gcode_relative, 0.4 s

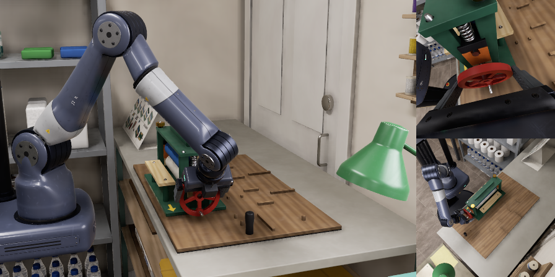R 435 -111 958, 0 71 -70, 100 -1 0, 107. Base. Camera 111 -1284 1415, 28 93 -25, 96 -29 -1

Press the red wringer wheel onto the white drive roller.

G91 G1 X-0.4 Y1.1 Z0.2 A0.0 B0.0 C0.4 S97.5
